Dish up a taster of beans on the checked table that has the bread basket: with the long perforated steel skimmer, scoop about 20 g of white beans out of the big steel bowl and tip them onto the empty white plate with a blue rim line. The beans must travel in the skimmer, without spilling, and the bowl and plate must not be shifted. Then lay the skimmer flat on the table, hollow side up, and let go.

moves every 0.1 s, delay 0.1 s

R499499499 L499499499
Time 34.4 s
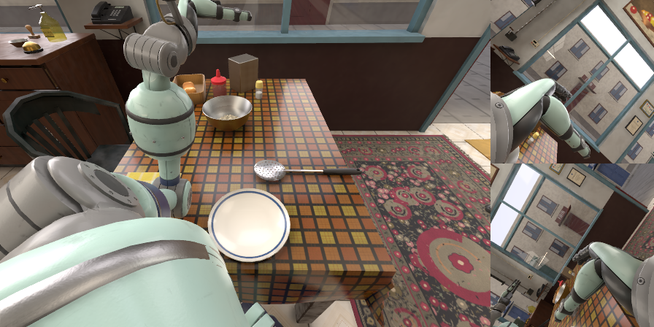C544 R590567288417490555556494583096t515488623i521606624m504606625r487607622e570617186 L487513385584500554551528419096t515512623i521394624m504394625r487393622e447601327

L498499499m500502500
Li498500500m500519499r500511501
Li496500500m500544485r500542494
Li495500500m502554462r502563467
Lm502540457r503550448
Li498500500m502516470r502522457
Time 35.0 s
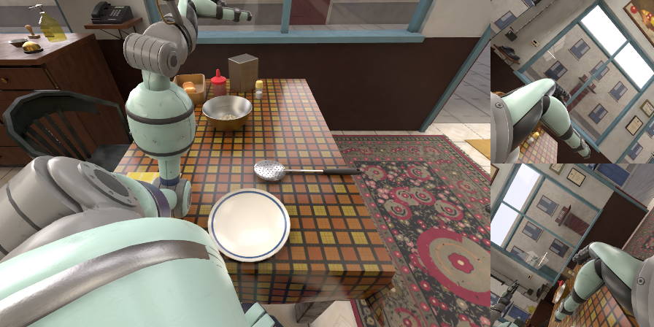C544 R590567288417490555556495583096t515488623i521606624m504606625r487607622e570617186 L487513385584500554552528419072t515512623i516396624m506455585r490460580e447601327

Lr501502478
Lm500501494r500500492
Li499500500m500500496r500499496
L500500500500501501500t500497501i500504501m500500497
L503500500500501502500t500493502i500507502
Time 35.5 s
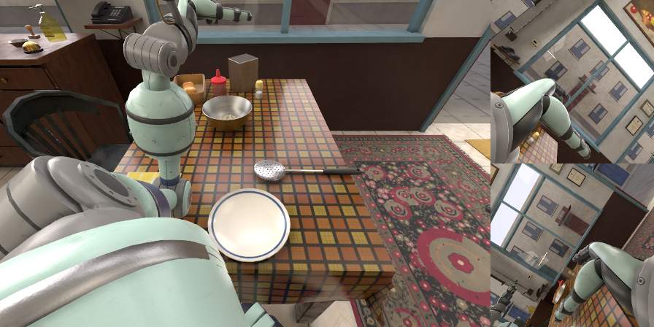C544 R590567288417490555556495583096t515488623i521606624m504606625r487607622e570617186 L488513385585501553551529419069t515511624i515398625m506456575r490459566e447601327

L508501501501503505500t500490501i500509501
L514501502501505508500t500489500i500510500
L519503503501506510500t500491499i500510496
L524503504501507513500t500491494i500510491
L528504504501509515500t500490488i500509487
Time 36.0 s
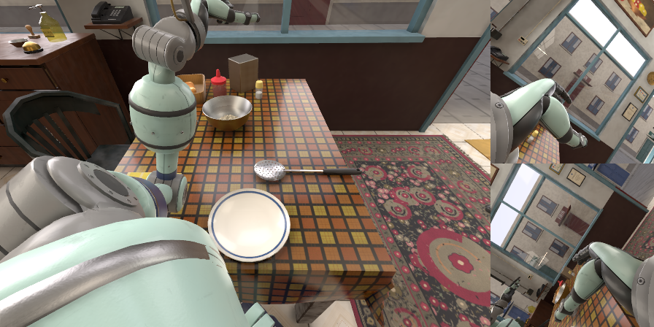C544 R590567288417490555556495583096t515488623i521606624m504606625r487607622e570617186 L497515387588514546538537415045t515495623i515414621m506456575r490459566e443597331

L529504504502509516500t501489484i501509486
L529505504502510516500t500491488i500504493
L529505503502510515500t500496493i501504496
L528506502503510515500t500498499i500499500
L527508500504510515500t500495499i501506498m500500498r500500499
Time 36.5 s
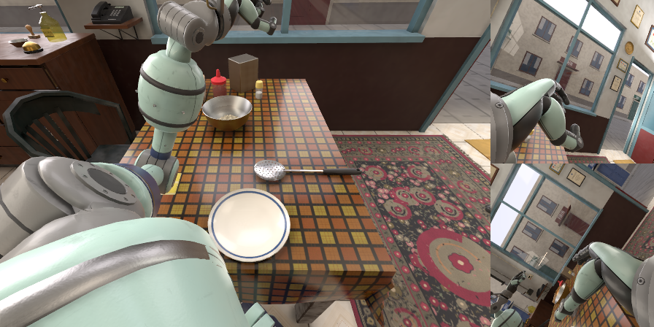C544 R590567288417490555556495583096t515488623i521606624m504606625r487607622e570617186 L513519389587538531510548413029t516483607i516423608m506456575r490459566e438587338

L525509499504511514500t500498500i500502500m500500499r500501500
L524509497505512514500t500495498i500505498
L524509496505512514500t500501500i500499500m500500501r500500501
L525511496505511514500
L524511496505512513500
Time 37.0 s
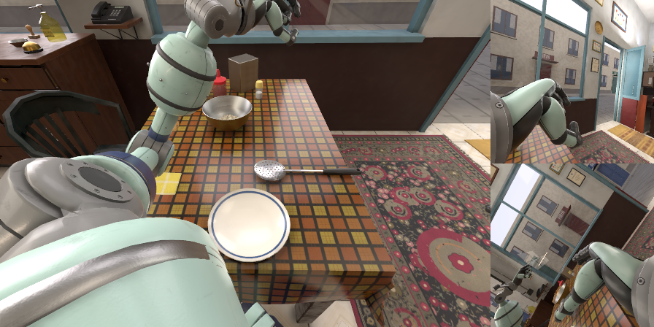C544 R590567288417490555556495583096t515488623i521606624m504606625r487607622e570617186 L527526388579559517478553418024t516480606i516426607m506456574r490460566e436578343

L523511495506512512500
L521512495506512512500
L520514494506513512500
L520514493507513511500
L519515492507513510500
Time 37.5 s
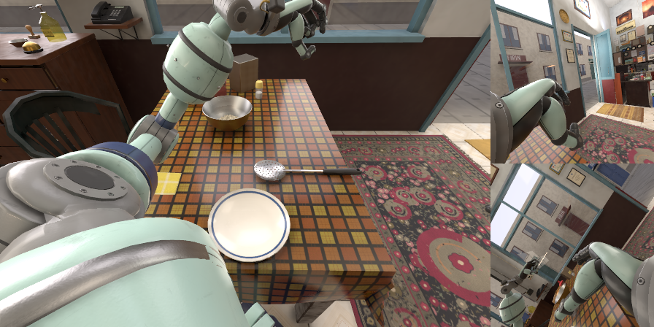C544 R590567288417490555556495583096t515488623i521606624m504606625r487607622e570617186 L540535384565576507446553435026t516481607i516425607m506456574r490460566e440571347

L519515492507514510500
L518516492507514510500
L517516492508514510500
L516517492508514510500
L515517491507514509500
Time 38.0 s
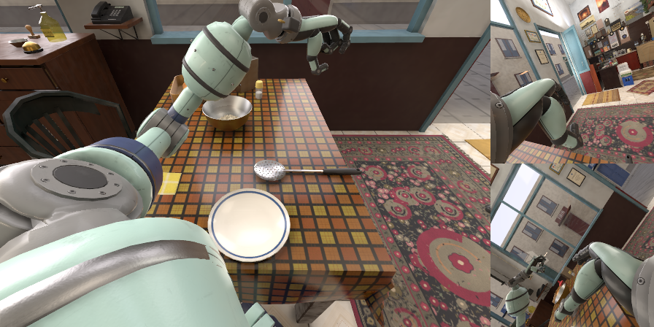C544 R590567288417490555556495583096t515488623i521606624m504606625r487607622e570617186 L549543381552585503424548457026t516481607i516425607m506456574r490460566e446569349

L515518491507514508500
L514518491508515507500
L513519491508515507500
L512519491508515507500
L512520491508516507500
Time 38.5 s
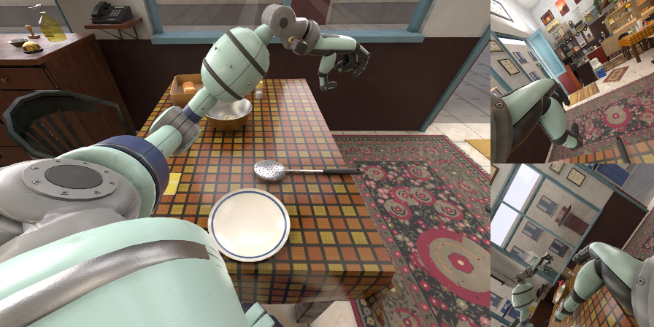C544 R590567288417490555556495583096t515488623i521606624m504606625r487607622e570617186 L557554377540592503409540486026t516481607i516425607m506456574r490460566e453568350

L512520491508516506500
L511519492507516506500
L509519492507516505500
L508519492508516504500
L508519492508516504500
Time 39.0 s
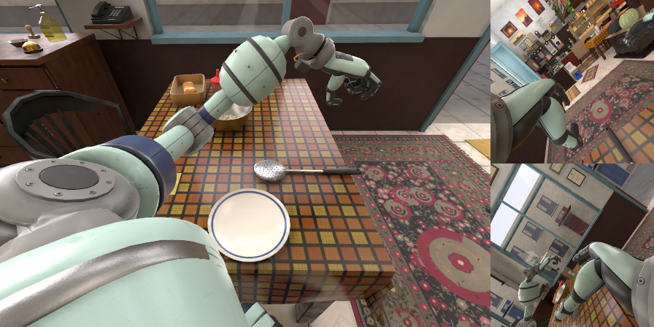C544 R590567288417490555556495583096t515488623i521606624m504606625r487607622e570617186 L563566373531595506407529523026t516481607i516425607m506456574r490460566e461569349

L508519492507517504500
L508518493507517503500
L507519493507517503500
L506519494507517502500
L505519494507517501500
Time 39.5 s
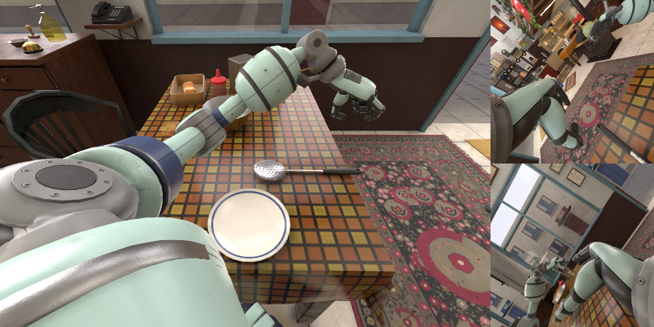C544 R590567288417490555556495583096t515488623i521606624m504606625r487607622e570617186 L567577370528595509419519555026t516481607i516425607m506456574r490460566e468569348

L505518494506517501500
L504518495506517501500
L503518495506517500500
L503518496506518499500
L502518497506518498500
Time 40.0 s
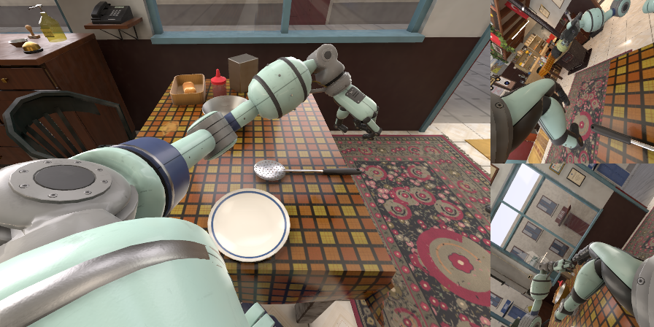C544 R590567288417490555556495583096t515488623i521606624m504606625r487607622e570617186 L570587368531595510438512578026t516481607i516425607m506456574r490460566e475570347

L502518497505518498500
L501518499505517497500
L500516500505517496500
L499514501505517496500
L499512501505517495500
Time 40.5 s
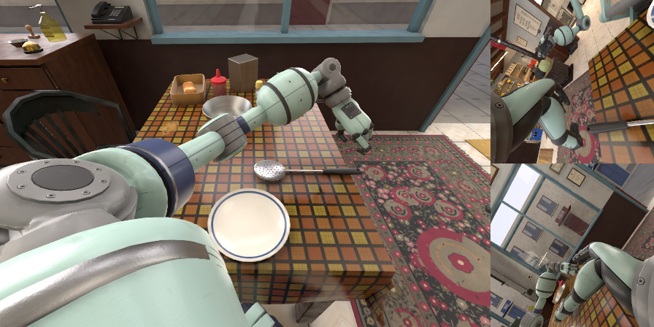C544 R590567288417490555556495583096t515488623i521606624m504606625r487607622e570617186 L571596368540592507467507594026t516481607i516425607m506456574r490460566e481570345

L498511502505517494500
L497510502504516494500
L497507503504514494500
L497505503503511494500
L497503501502508496500
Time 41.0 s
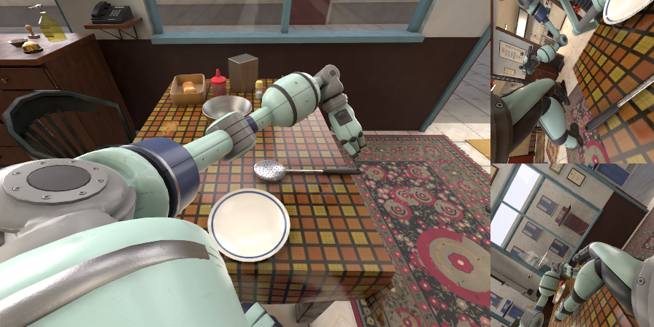C544 R590567288417490555556495583096t515488623i521606624m504606625r487607622e570617186 L571601370551586501495502600026t516481607i516425607m506456574r490460566e485568344

L498501499502506498500
L498500499
L498499498500501499500
L498499498500500499500
hold
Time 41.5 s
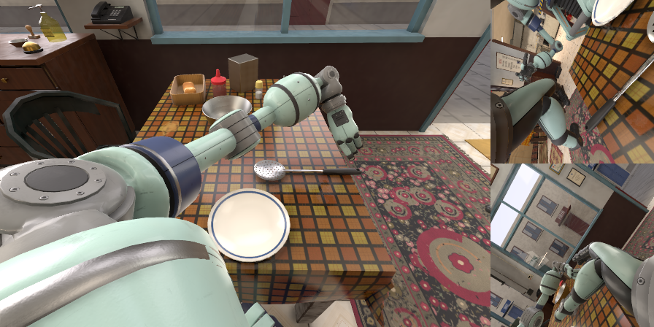C544 R590567288417490555556495583096t515488623i521606624m504606625r487607622e570617186 L571602371553585499501500600026t516481607i516425607m506456574r490460566e487567344

hold
hold
L497498497
hold
L497498497
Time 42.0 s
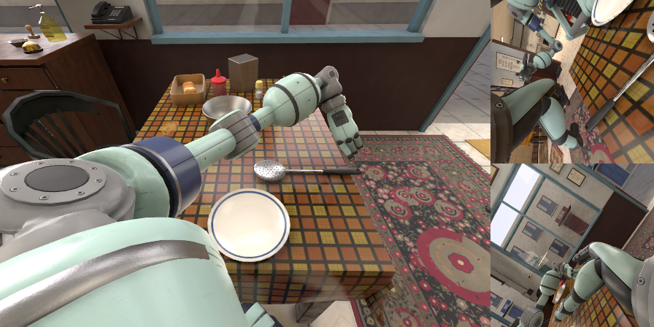C544 R590567288417490555556495583096t515488623i521606624m504606625r487607622e570617186 L571602371553585499501500600026t516481607i516425607m506456574r490460566e486567344

hold
hold
L498499497
L498503497
L497508497
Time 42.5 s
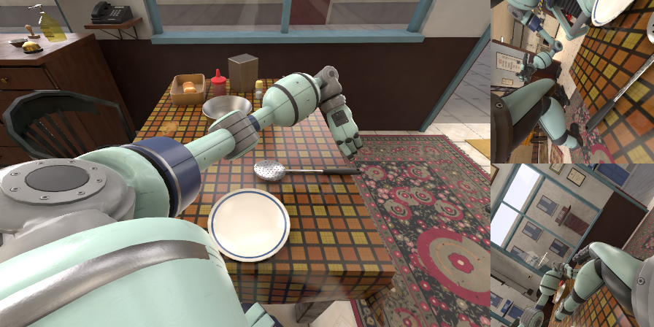C544 R590567288417490555556495583096t515488623i521606624m504606625r487607622e570617186 L571602371553585500501500600026t516481607i516425607m506456574r490460566e486567344

L496516497500501500500
L496523497
L496527497500501500500
L496526497500501500500
L496523497
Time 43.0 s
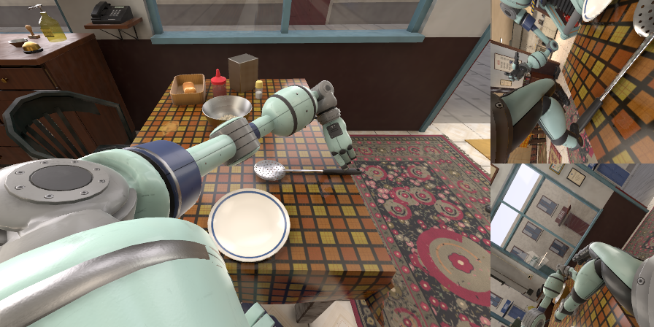C544 R590567288417490555556495583096t515488623i521606624m504606625r487607622e570617186 L570614371553585498503501600026t516481607i516425607m506456574r490460566e487571342

L497519496
L497513496
L497507496
L497502497
hold
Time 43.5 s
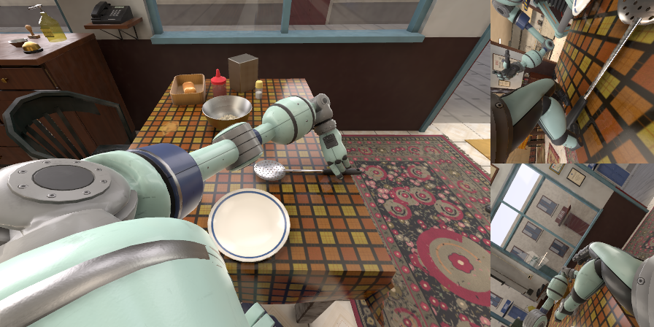C544 R590567288417490555556495583096t515488623i521606624m504606625r487607622e570617186 L570622371553585498503501600026t516481607i516425607m506456574r490460566e489573341

hold
hold
hold
L497499496t500499500i500502500
L497501496i500501500
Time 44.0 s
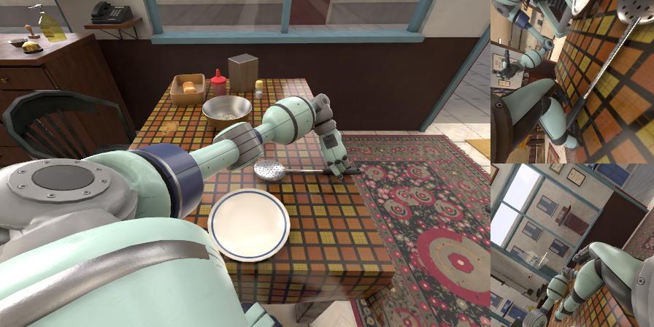C544 R590567288417490555556495583096t515488623i521606624m504606625r487607622e570617186 L570622371553585498503500600025t516481607i516425607m506456574r490460566e489573341

L497503496t501495499i501505499m500500499r500500499
L497503496t500499500i500501500m500501500
L497504496t500499500
L497504496t500495499i500505499m500500499r500500499
L497503495t500501500i500501500m500499500r500500501
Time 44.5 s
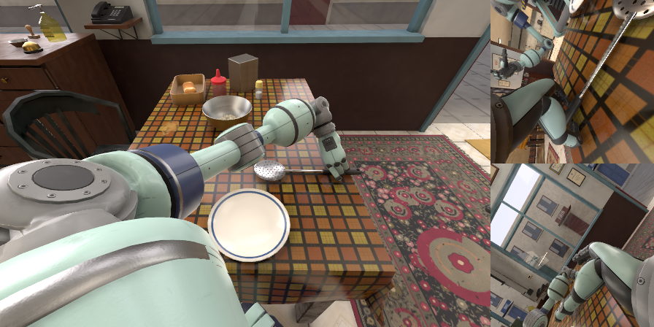C544 R590567288417490555556495583096t515488623i521606624m504606625r487607622e570617186 L570624371553585498503501600020t516477606i517429607m506457574r490460565e490573340

L496497496t501500500r500500501
Lt501495499i500505499m500500499r500500499
Lt502488497i502511497m500500497r500500497
Lt501485495i502513495
Lt501490497m500500497r500500497
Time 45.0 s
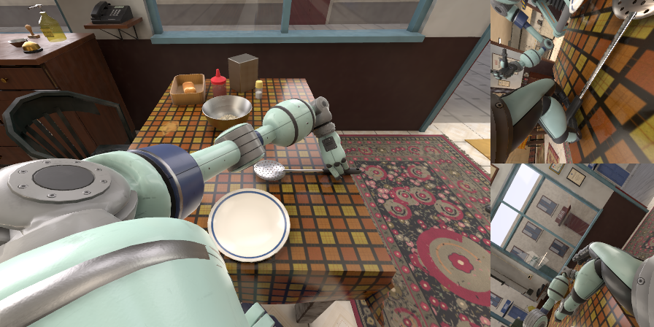C544 R590567288417490555556495583096t515488623i521606624m504606625r487607622e570617186 L570624371553585498503501600009t517470605i518436605m506456571r490460563e489573340

Lt501489496i502510496m500500497r500500497
L497499496t501493498i501507498m500500497
L497500496t500498499i500503500m500500497r500500497
Lt499503501i499498501m500500497
L497501496t500504501r500499498
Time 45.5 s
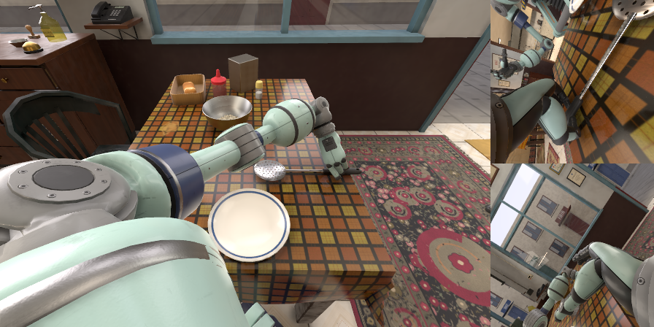C544 R590567288417490555556494583096t515488623i521606624m504606625r487607622e570617186 L570624371553585498503500600010t517471605i518435606m506456566r490460559e490573340

Lm500500502r500499501
Li499497502m500500504r500500504
Lt500505501i499494502m500500505r500500505
Lt501497500i500502501m500500504
Lt501492499i501506499m500500501r500500501
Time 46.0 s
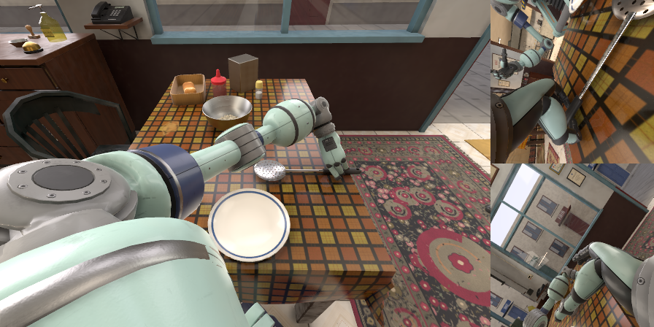C544 R590567288417490555556495583096t515488623i521606624m504606625r487607622e570617186 L570624371553585498503501600012t517473606i517434607m506456571r490459563e490573340

Lt502488497i502511497m500500497r500500497
Lt501490496i502509496
Lm500500497
Li501509497m500500497r500499497
Lm500500497
Lm500500497r500499497
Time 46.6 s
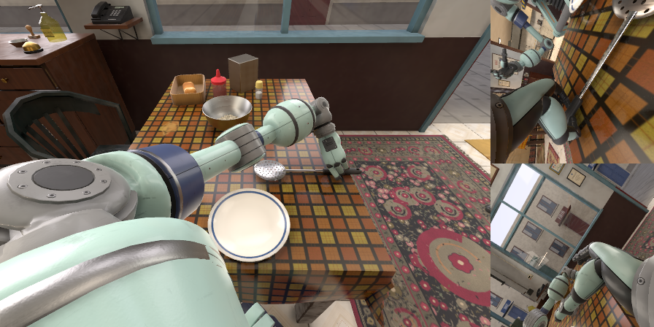C544 R590567288417490555556494583096t515488623i521606624m504606625r487607622e570617186 L570624371553585498503501600008t517469605i518436607m506456566r490458559e490573340

hold
Lm500499498r500499498
hold
L497500496
L497498496
L496494496
L495488497501500501500
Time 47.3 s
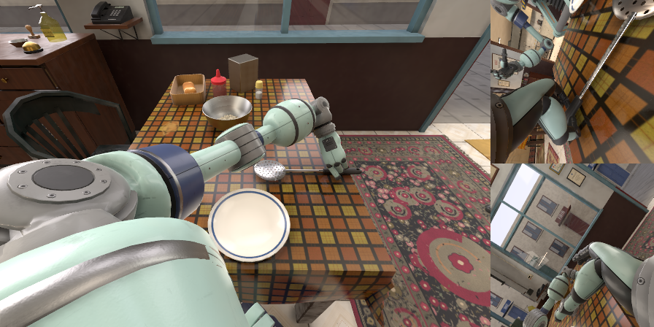C544 R590567288417490555556495583096t515488623i521606624m504606625r487607622e570617186 L570623370552585498503500600008t517469606i518437607m506455563r490457556e489573340

L494480497501500503500t501493497i501508496
L492473497501500504500t501496499i501505498m500500499
L490468497500500505500t500497499i500503499
L489466497500499505500
L489465497500500506500t500495498i501505498
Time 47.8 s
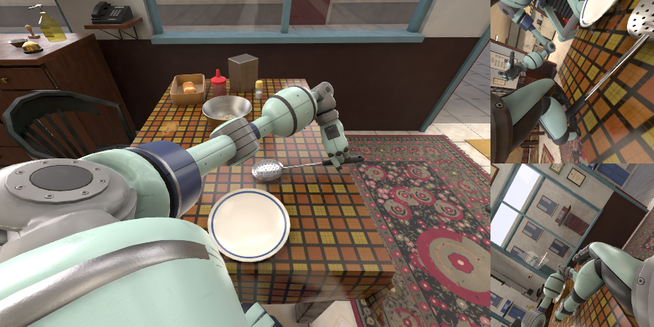C544 R590567288417490555556495583096t515488623i521606624m504606625r487607622e570617186 L566609371545589500502499600008t518469606i518436607m506455562r490457556e486570343

L488464498500500506500i501506497
L489464498500500506500t500493497i501507496
L489465497500500506500t501492497i502508496
L490464497500500506500t501491496i502508496
L491462498500500505500e513469504
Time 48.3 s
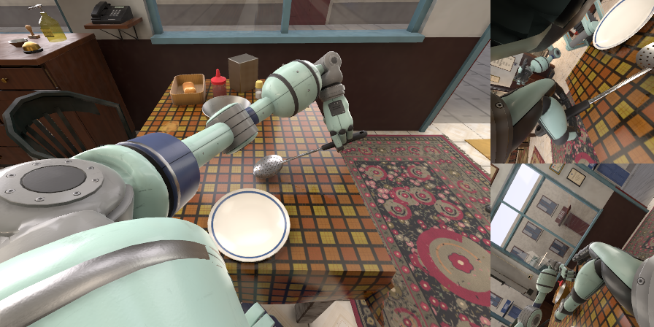C544 R590567288417490555556495583096t515488623i521606624m504606625r487607622e570617186 L561592371535594500503499600007t518469606i518437607m506455562r490457556e485562346

L493463498500500504500t501490496i501510496e511464505
L494464498e510464505
L496470497500500501500e512471501
L497479498e512478498
L498488497e514485497
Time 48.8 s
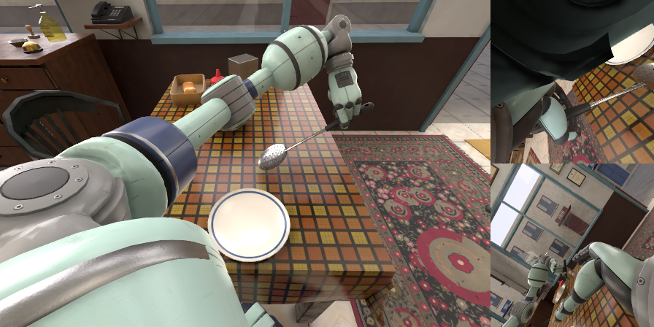C544 R590567288417490555556495583096t515488623i521606624m504606625r487607622e570617186 L559576371532595500503499600007t518468606i518437607m506455562r490457556e484549350

L498494497
hold
hold
L496499499499498500500
L493499500499496501500
L488499502500493501500
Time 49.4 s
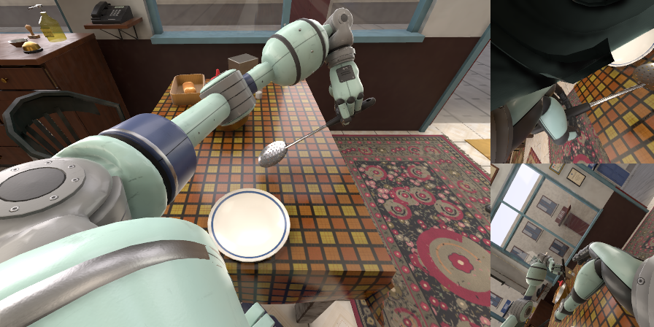C544 R590567288417490555556495583096t515488623i521606624m504606625r487607622e570617186 L558574371531595500501500600007t518468606i518437607m506455562r490457556e482548350

L483498504500490501500
L478498508500486501500
L475498509499484501500
L473498510499483501500
L472498511499482501500
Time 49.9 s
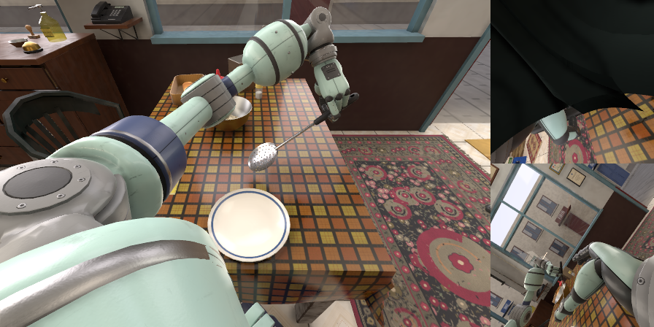C544 R590567288417490555556495583096t515488623i521606624m504606625r487607622e570617186 L548574376529596506478500598007t518468606i518437607m506455562r490457556e467552353

L472498511499481501500
L471497511499481501500
L472497511499482501500e475499500
L472498511499482501500
L472498511499482501500
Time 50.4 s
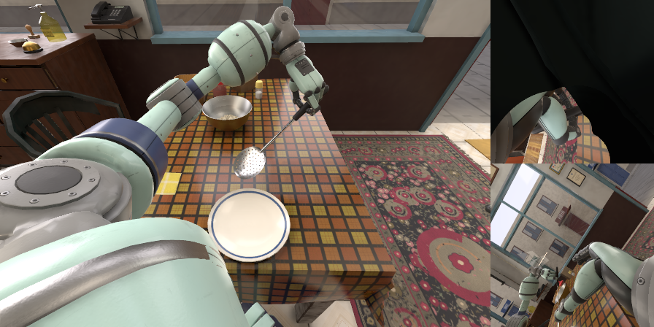C544 R590567288417490555556495583096t515488623i521606624m504606625r487607622e570617186 L532573384522596515443500582007t518468606i518437607m506455562r490457556e448553354

L472497511499481501500
L472497511499481501500
L471497511499482501500
L471498511499482501500
L472498512499482501500
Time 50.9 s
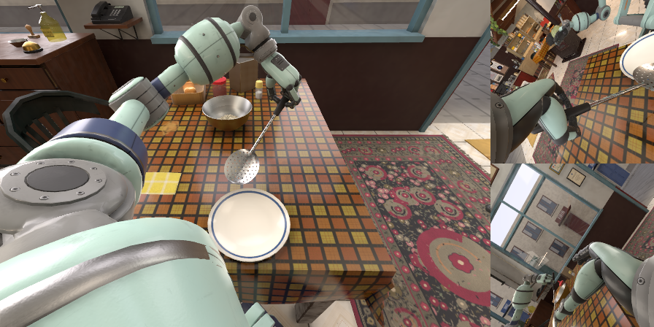C544 R590567288417490555556495583096t515488623i521606624m504606625r487607622e570617186 L519572390515597520421500561007t518468606i518437607m506455562r490457556e431552351

L472498512499482501500
L472498512499481501500
L472497512499481500500
L472497511499482500500
L471498511499482500500
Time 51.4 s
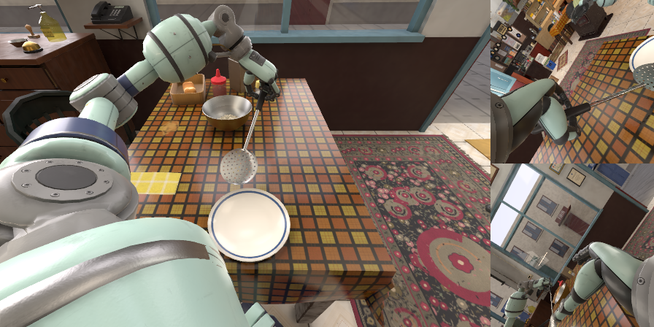C544 R590567288417490555556495583096t515488623i521606624m504606625r487607622e570617186 L503571398506597522404500527007t518468606i518437607m506455562r490457556e416548346

L471498512498481500500
L471498512498481500500
L472498512499482500500
L472498512499482500500
L471498512499482500500
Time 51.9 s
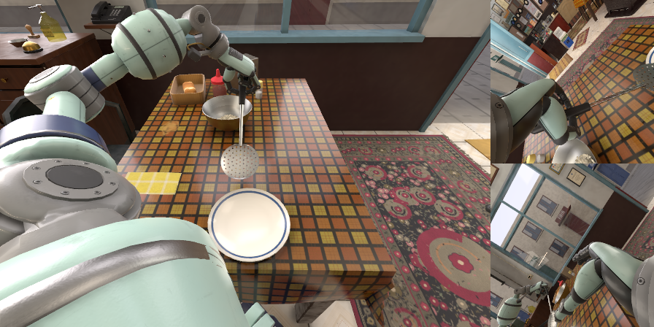C544 R590567288417490555556495583096t515488623i521606624m504606625r487607622e570617186 L489571404499598520400500497007t518468606i518437607m506455562r490457556e405541340

L471498512499481500500i502510495
L471498512498481500500
L471498512498482500500
L471498512499482500500
L471498512499481500500
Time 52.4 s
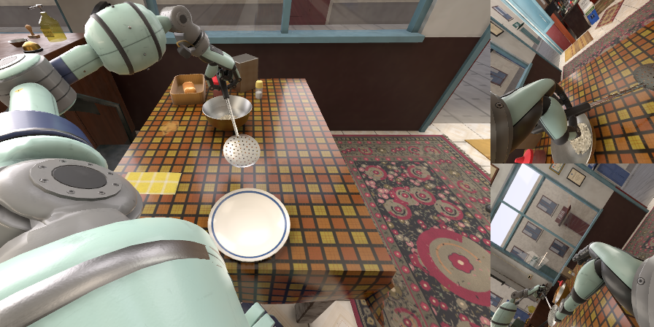C544 R590567288417490555556495583096t515488623i521606624m504606625r487607622e570617186 L474570411493598516407499463007t518469606i518438607m506455562r490457556e399535334

L471497512499481499500
L471498512499482499500
L471498512500482499500
L471498512500482499500
L471498512499482499500
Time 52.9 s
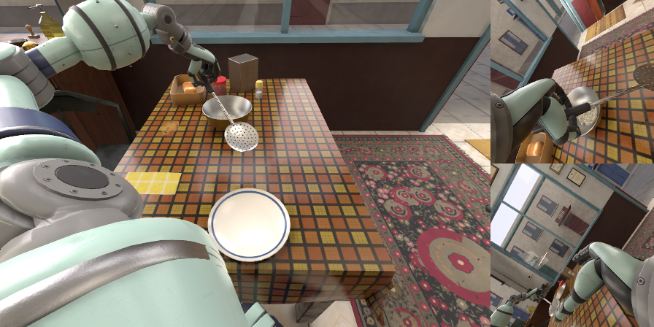C544 R590567288417490555556495583096t515488623i521606624m504606625r487607622e570617186 L458569419489599511427500431007t518469606i518438607m506455562r490457556e395530330

L471498511499482499500
L472498511500481499500
L472498512500481499500
L471498512499482499500
L471498512499482499500
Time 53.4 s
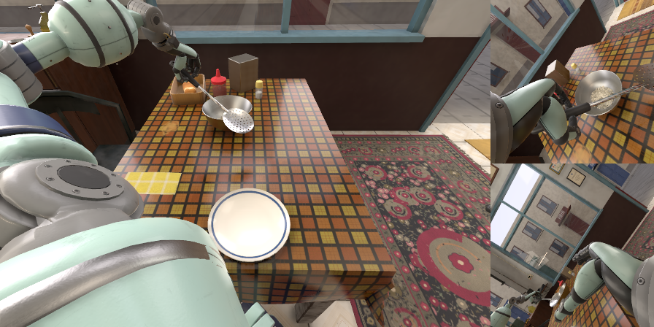C544 R590567288417490555556495583096t515488623i521606624m504606625r487607622e570617186 L444568425488599506452500412007t518469606i518438607m506455562r490457556e394529329

L471498512500482499500
L471498511500482499500
L471498511500482499500
L472498511500482499500
L473498510500483499500
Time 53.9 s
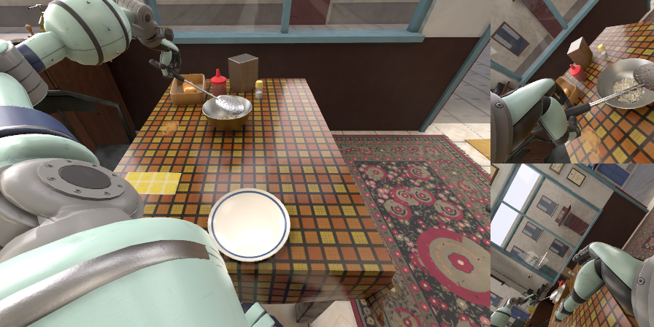C544 R590567288417490555556495583096t515488623i521606624m504606625r487607622e570617186 L428568433490599500488499401007t518469606i518438607m506455562r490457556e396531331

L477498508500485499500
L481499506500488499500
L486499503500492500500
L491499501500495500500
L495500499
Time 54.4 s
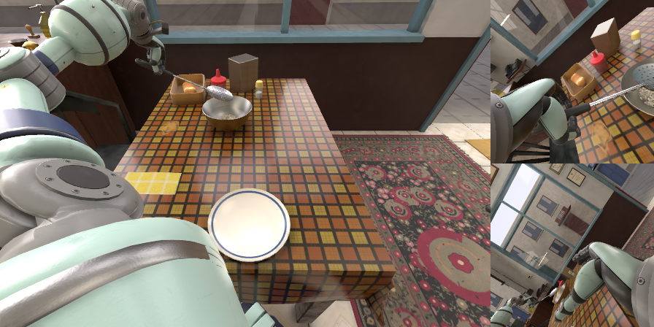C544 R590567288417490555556495583096t515488623i521606624m504606625r487607622e570617186 L420567436491600497508498400007t518469606i518438607m506455562r490457556e399534334

hold
hold
L498499497
hold
L499498497500500502500
L500497498500499504500
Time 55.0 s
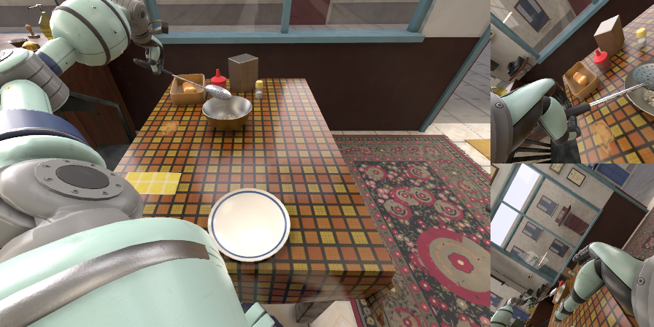C544 R590567288417490555556495583096t515488623i521606624m504606625r487607622e570617186 L419567437490599497508498400007t518469606i518438607m506455562r490457556e399535335

L501495498500499508500
L502494498500500512500e521516517
L505493498499500515500e526516519
L507493498499500517500
L509493499499500518500
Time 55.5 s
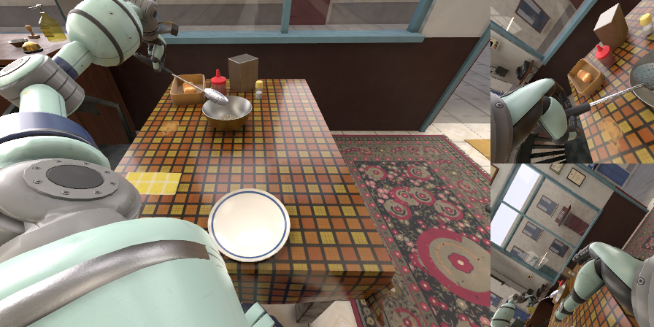C544 R590567288417490555556494583096t515488623i521606624m504606625r487607622e570617186 L420564437471595496509498400007t518469606i518438607m506455562r490457556e405540340

L510495499499500519500
L512498499499500518500
L513500499499500516500
L511503499499500513500
L510506499499500509500
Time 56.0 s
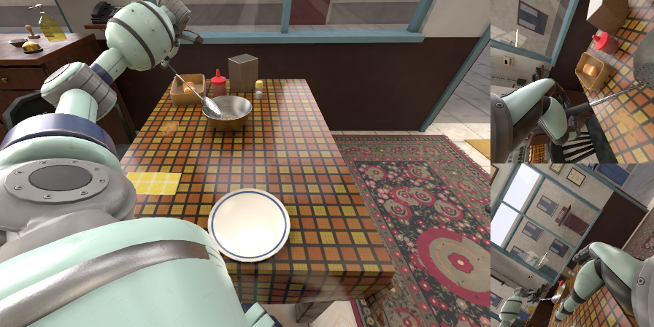C544 R590567288417490555556495583096t515488623i521606624m504606625r487607622e570617186 L426562437442581494510499400007t518468606i518438607m506455562r490457556e416544346

L508510498500500506500
L506511498500500503500
L505511498500500502500
L507509499
L509507499500500501500
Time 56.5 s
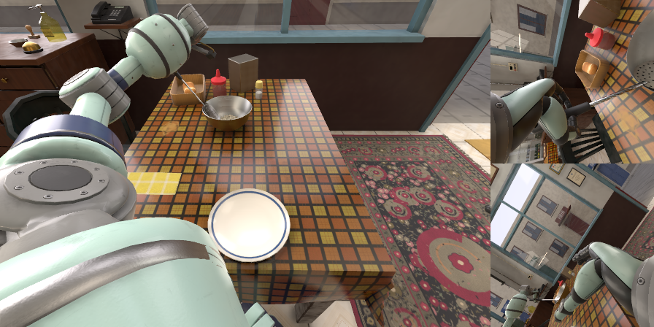C544 R590567288417490555556495583096t515488623i521606624m504606625r487607622e570617186 L430567438435576493510499400007t518468606i518438607m506455562r490457556e419547347

L510505499
L512503499
L513502499500500500500
L513501499
L513501500
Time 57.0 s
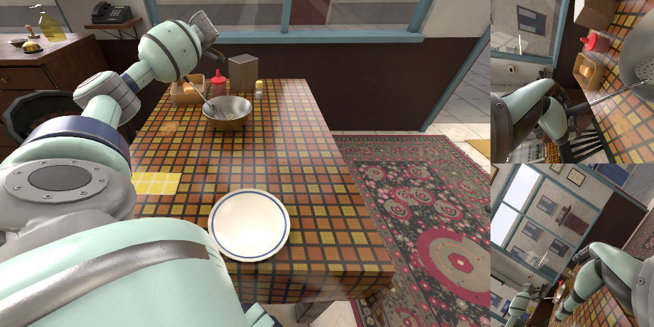C544 R590567288417490555556495583096t515488623i521606624m504606625r487607622e570617186 L436569438434575493510499400007t518468606i518438607m506455562r490457556e424549349

L512501499
L510502499
L505504499500500498500
L499507498500500496500
L492509498501500494500
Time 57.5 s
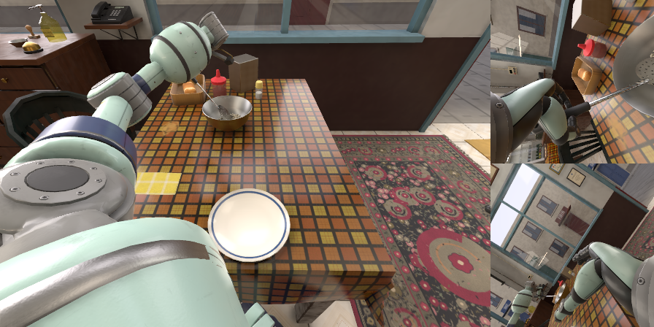C544 R590567288417490555556495583096t515488623i521606624m504606625r487607622e570617186 L442571439435576493510499400007t517468606i518437607m506455562r490457556e427550350

L487511497501500492500t500490496i502511494
L485512497501500491500
L485514497500500491500
L486514498500500491500
L486514498501500491500
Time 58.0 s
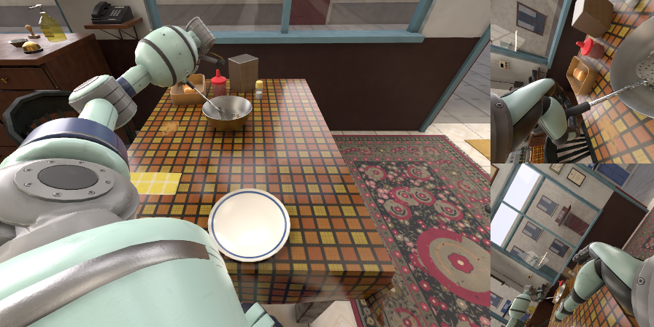C544 R590567288417490555556495583096t515488623i521606624m504606625r487607622e570617186 L436578438447584494510499400007t517468606i518438607m506455562r490457556e417549346

L486514497501500491500
L486515497500500491500
L487515497500500490500
L489515497501500491500
L490514497501500491500
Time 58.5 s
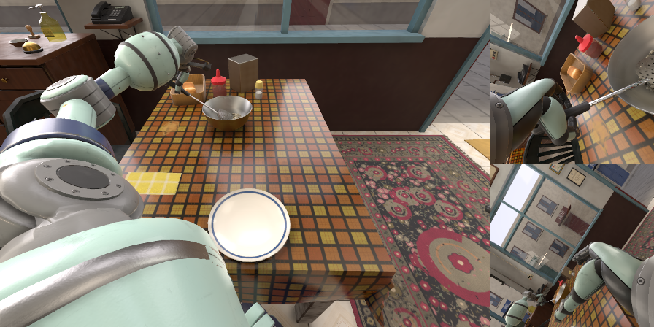C544 R590567288417490555556495583096t515488623i521606624m504606625r487607622e570617186 L430586438461592494509498400007t517468606i518438607m506455562r490457556e409547341

L492513497501500490500
R499499499 L494512497501500490500
L496512498501500490500
L497511498501500491500
L498510498501500491500
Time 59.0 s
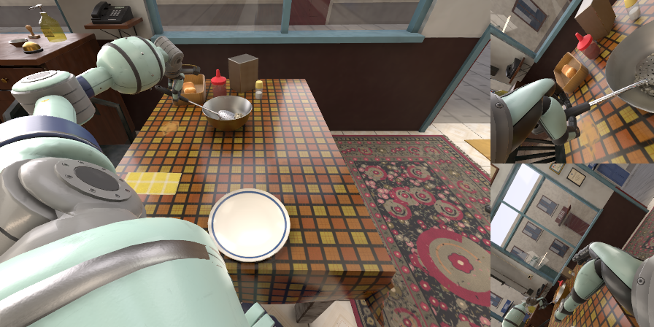C544 R590567288417490555556495583096t515488623i521606624m504606625r487607622e570617186 L429593438478597496509498400007t517468606i518438607m506455562r490457556e403543338

L499508497501500492500
L500508497500500492500
L500508497500500491500
L500508498501500490500
L499507498501500489500
